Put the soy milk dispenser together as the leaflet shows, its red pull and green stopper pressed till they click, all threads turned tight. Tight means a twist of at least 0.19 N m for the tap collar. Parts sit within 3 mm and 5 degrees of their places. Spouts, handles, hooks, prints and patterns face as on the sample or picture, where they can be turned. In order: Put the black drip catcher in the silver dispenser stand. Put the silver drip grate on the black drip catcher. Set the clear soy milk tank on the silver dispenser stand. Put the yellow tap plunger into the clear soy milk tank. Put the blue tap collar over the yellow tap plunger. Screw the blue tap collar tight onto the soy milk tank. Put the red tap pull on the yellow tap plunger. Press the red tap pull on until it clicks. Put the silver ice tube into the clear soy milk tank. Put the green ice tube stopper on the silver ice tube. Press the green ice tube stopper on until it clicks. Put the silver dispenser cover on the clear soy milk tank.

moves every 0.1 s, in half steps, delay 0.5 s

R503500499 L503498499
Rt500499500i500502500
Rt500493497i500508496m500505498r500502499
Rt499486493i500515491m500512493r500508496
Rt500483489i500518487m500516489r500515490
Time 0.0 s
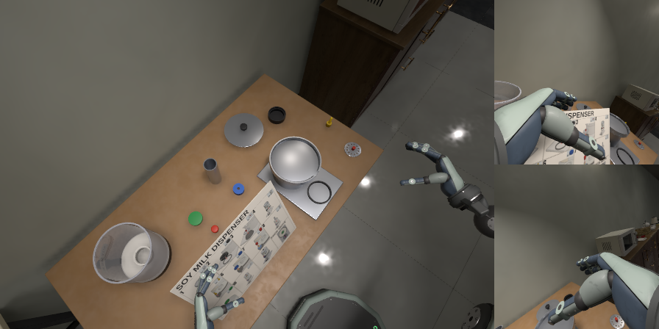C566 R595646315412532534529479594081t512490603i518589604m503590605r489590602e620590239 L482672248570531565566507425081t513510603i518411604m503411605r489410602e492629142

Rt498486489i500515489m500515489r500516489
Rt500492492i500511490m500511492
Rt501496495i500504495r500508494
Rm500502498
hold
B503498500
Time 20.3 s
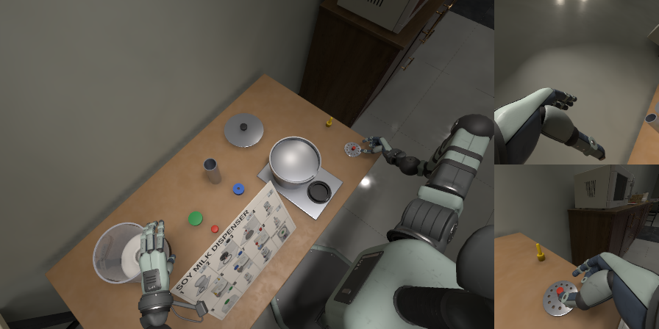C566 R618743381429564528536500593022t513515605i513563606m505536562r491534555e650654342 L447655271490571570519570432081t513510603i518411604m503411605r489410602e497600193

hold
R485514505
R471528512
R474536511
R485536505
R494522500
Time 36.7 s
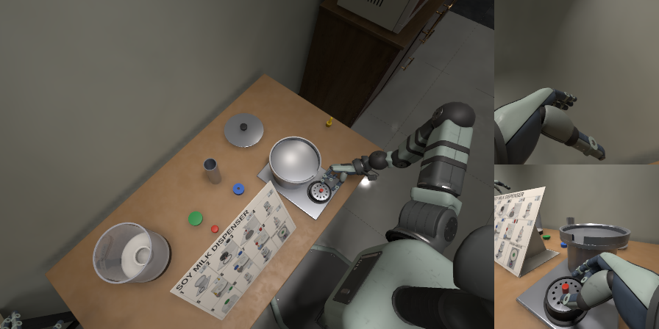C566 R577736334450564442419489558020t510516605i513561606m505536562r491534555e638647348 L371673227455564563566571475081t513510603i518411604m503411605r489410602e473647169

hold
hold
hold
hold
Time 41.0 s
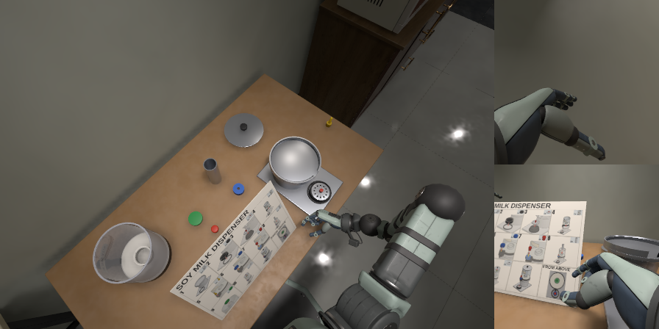C566 R547729290432563462441484579018t512518605i513561606m505536562r491534555e606644289 L317674237472564572558571459081t513510603i518411604m503411605r489410602e402647156

hold
R501500498
hold
hold
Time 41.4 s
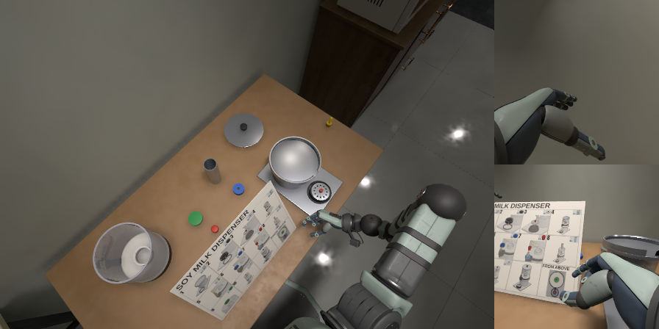C566 R548729291432563462441484579018t512518605i513561606m505536562r491534555e606644289 L319673238472564572558571459081t513510603i518411604m503411605r489410602e403647156

hold
R485468514498506499500 L532504504492514498500t500497501i500503501m500503500r500504500
R468434532497512498500 L564508509485528498500t500494501i500507501m500507500r500507500
R460420539497516498500 L575508510482532499500t500490501i500510501m500510500r500510500
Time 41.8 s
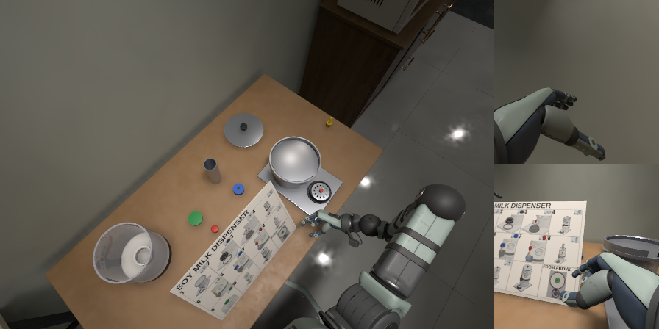C566 R548729291432563462441484579018t512518605i513561606m505536562r491534555e606644289 L318673237472564572558571459081t513510603i518411604m503411605r489410602e403647156

R458418538497518498500 L575510510481534501500t500489500i500510500m500511500r500510500
R460416539497518498500 L575508513480534503500t500489500i500510500m500511500r500511500
R459416541497516498500 L575510513481534505500t500489500i500510500m500511500r500511500
R459416541497516498500 L574510512483534506500t500489500i500511500m500511500r500511500
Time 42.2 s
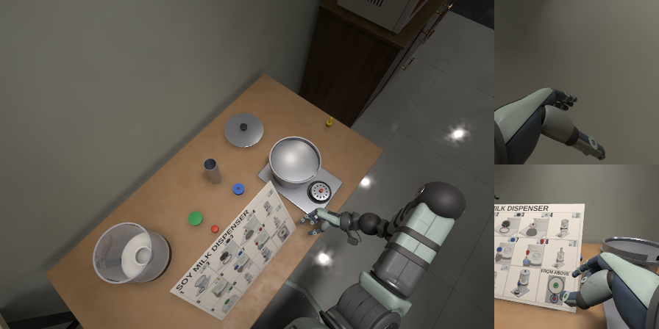C566 R544723294431563464444486582018t512518605i513561606m505536562r491534555e601637290 L325674239480568570554568450081t513508604i518414605m503414605r490414602e404645154

R460416542497518498500e426422460 L574510512483532506500t500494500i500502500m500501500r500505500
R460416542495518497500e411430459 L574508512483532509500t501480497i500509499m500505499r500505500
R458416543494516499500e411436450 L572508511483534509500t500499500i500502500m500503500r500502500
R458418543496518500500e418446442 L571510513484534512500t500501500i500501500m500502500r500502500
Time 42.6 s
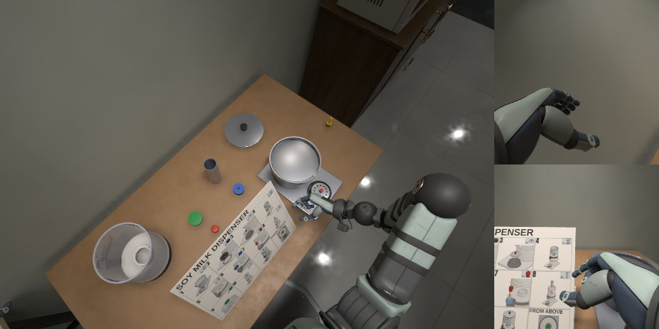C566 R533702305428564473457489589018t512518605i513561606m505536562r491534555e589619286 L344678242497579562534559427051t513492605i518429606m503429605r490429602e406640151

R459418541496518500500e404458441 L571510513486534513500i500499500m500502500r500501500
R458418543496518500500e404468441 L572510511488532514500
R457420544496518500500e407480445 L569510512488532514500i500501500
R455424548496518500500e409492453 L569510512489534515500
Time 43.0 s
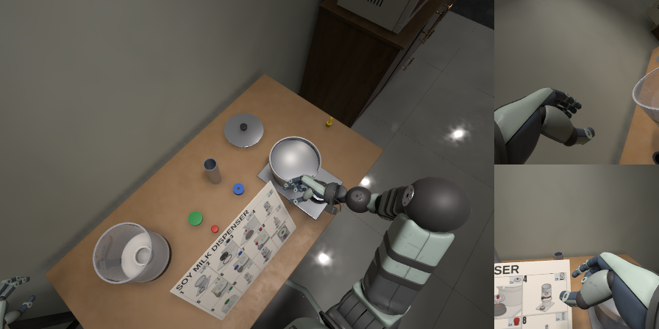C566 R525686313426564479467493594018t512518605i513561606m505536562r491534555e571602276 L357680244505585552514551415032t513480604i518437605m503434605r490434602e407634152

R454432550496518500500e425500462 L569512512491534516500
R457446544496516500500 L562516512493532517500
R466460536497512501500 L556520511495532518500
R479474525497508501500 L540526511496528516500
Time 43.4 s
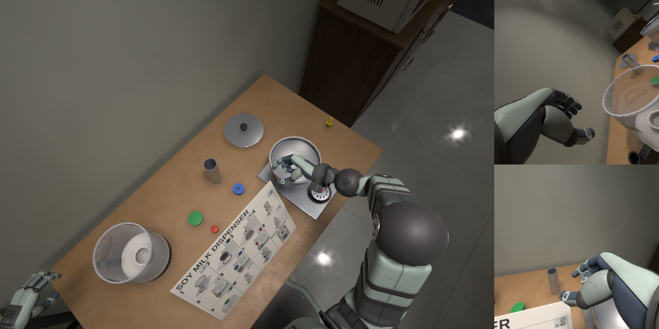C566 R514669323425564487479496598018t512518605i513561606m505536562r491534555e551595262 L372683247508590542488543410038t513486604i518436605m503436605r490435602e410628156

R489486515 L520532509498522512500
R497494505 L508530507499514506500
L503522502
R504498497
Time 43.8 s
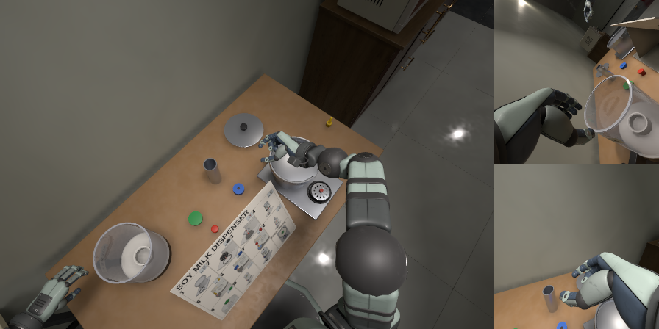C566 R504657332424565493490499600018t512518605i513561606m505536562r491534555e539595256 L385687249506594535460534415037t513486604i518436605m503436605r490435602e411623161

L503500499
hold
R504500500500502500500
hold
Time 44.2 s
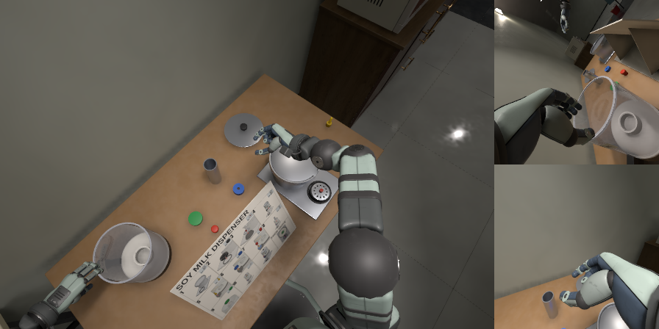C566 R502655334424565494492500600018t512518605i513561606m505536562r491534555e538595256 L387694251504594533449530419037t513486604i518436605m503436605r490435602e410624166

hold
R503498499
hold
hold
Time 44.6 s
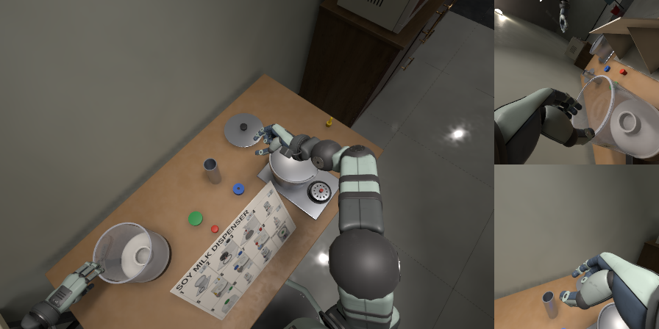C566 R502655334424565494492500600018t512518605i513561606m505536562r491534555e538595255 L387694251504594533449530419037t513486604i518436605m503436605r490435602e410624166

hold
hold
R504500500
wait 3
L501520498
L499542497
L497550496
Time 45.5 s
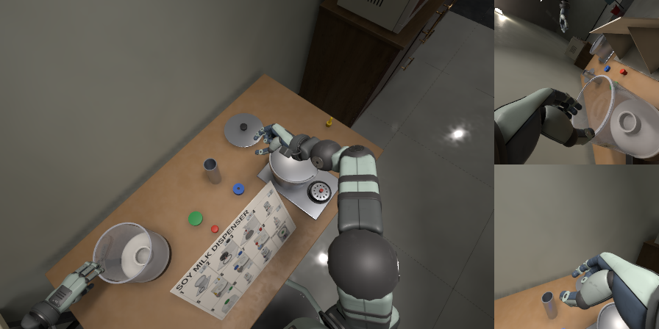C566 R502655335424565494492500600018t512518605i513561606m505536562r491534555e538595255 L387694251504594533449530419037t513486604i518436605m503436605r490435602e410624166

L499550497
L501550498
L503550499
L503546499
L503538499
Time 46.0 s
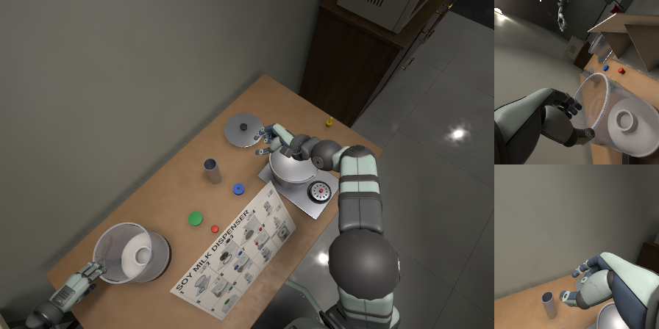C566 R502655335424565494493500600018t512518605i513561606m505536562r491534555e538595255 L387700250504594533449530419037t513486604i518436605m503436605r490435602e408628168

L503522499
L503506499
hold
hold
